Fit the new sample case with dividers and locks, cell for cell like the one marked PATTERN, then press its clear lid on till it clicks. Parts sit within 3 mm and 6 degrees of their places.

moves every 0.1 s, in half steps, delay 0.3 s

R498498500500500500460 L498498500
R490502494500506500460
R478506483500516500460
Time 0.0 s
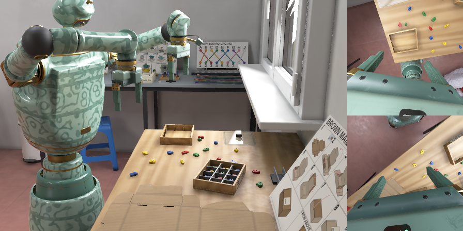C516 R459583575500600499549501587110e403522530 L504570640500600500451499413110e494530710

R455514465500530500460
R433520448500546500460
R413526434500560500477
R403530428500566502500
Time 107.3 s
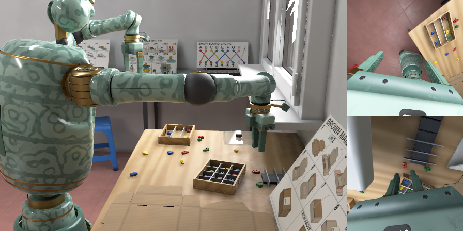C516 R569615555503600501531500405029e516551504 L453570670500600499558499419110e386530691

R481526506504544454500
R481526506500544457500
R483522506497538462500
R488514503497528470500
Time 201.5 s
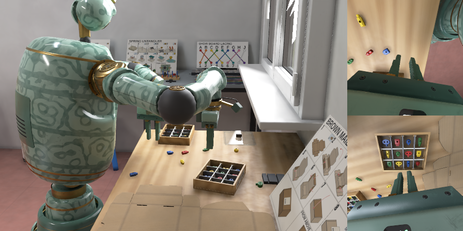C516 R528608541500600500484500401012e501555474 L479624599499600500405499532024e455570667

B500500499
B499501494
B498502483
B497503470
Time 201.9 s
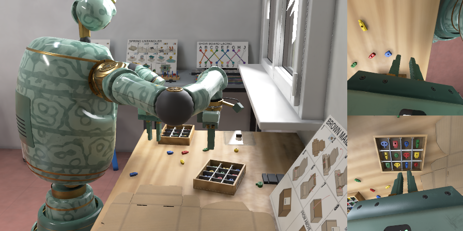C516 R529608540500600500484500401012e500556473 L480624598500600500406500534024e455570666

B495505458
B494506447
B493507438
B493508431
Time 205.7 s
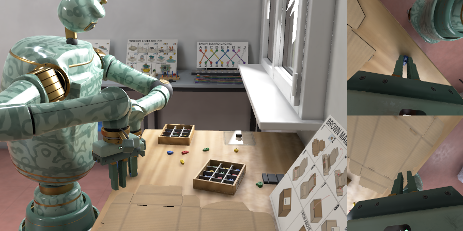C516 R465608473500600500424500435012e400556440 L464637550500600500452500588012e486580618

L512434524500504500500e519456520
L527452557500512500500e522470559
L543480591500518500500e520494598
L552496609500520500500e511508619
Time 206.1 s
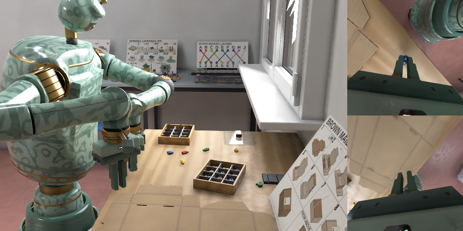C516 R465608473500600500424500434012e400556440 L464630550500600500452500588012e488575618

L554502613502522500500e500512625
L554502611502522500500
L554502611502522502500
L554504613502522502500
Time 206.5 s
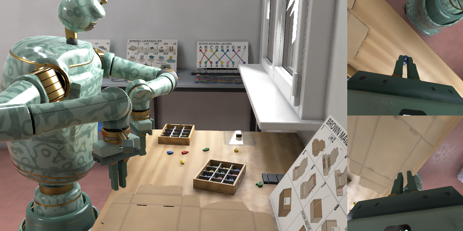C516 R465608473500600500424500435012e400556440 L472624567500600499462501593012e491572636

L554504613500522500500
L554502611500522500500e451510608
L554502611502522500500e446508596
L554502611502522500500
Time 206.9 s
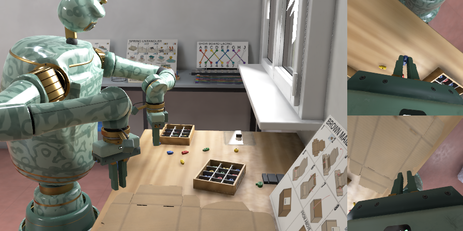C516 R465608473500600500424500435012e400556440 L483624590500600500478500597012e487574662

L554502611502522500500
L554502611502522500500
L554502609502522500500
L549500600500520500500
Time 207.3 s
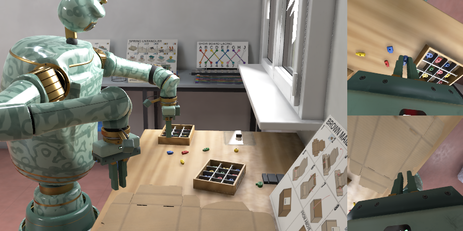C516 R465608473500600500424500435012e400556440 L495625614500600499494500600012e476575683

L543500589500518500500
L531506565502512498500
L519510539502508498500
L508508517
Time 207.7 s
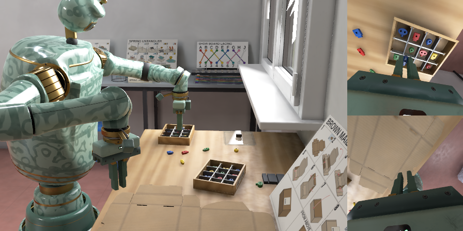C516 R465608473500600500424500435012e400556440 L505625637499600500509500600012e465573696

hold
hold
hold
hold
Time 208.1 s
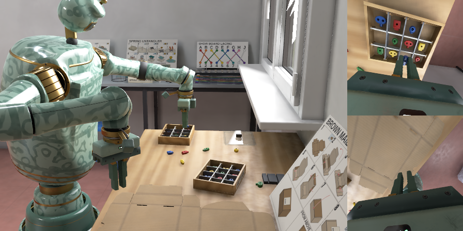C516 R465608473500600500424500435012e400555440 L510626647500600500516500599012e461573699

L504502501
L507506503
L504514501
L500524500
L498530500
L498530500
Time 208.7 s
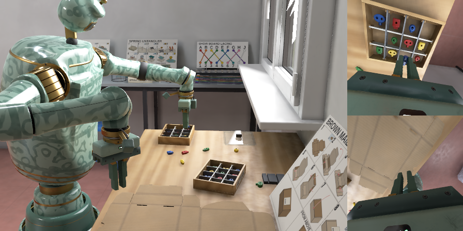C516 R465608473500600500424500434012e400555440 L511627647500600501516499599012e461574699

L500524500
L500518500
hold
L498502500
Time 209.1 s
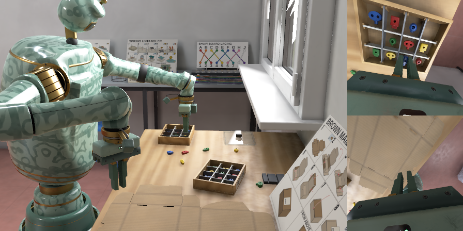C516 R465608473500600500424500434012e400555440 L511633647500600500516500599012e460576698

hold
hold
L500500500
L500502500500500500503
hold
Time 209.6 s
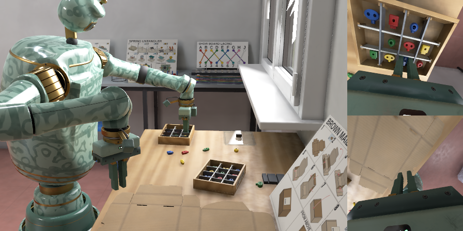C516 R465608473500600500424500435012e400555440 L511636647500600500516500599012e460578698

hold
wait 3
L498480500
L498460498
L498438492500504500500
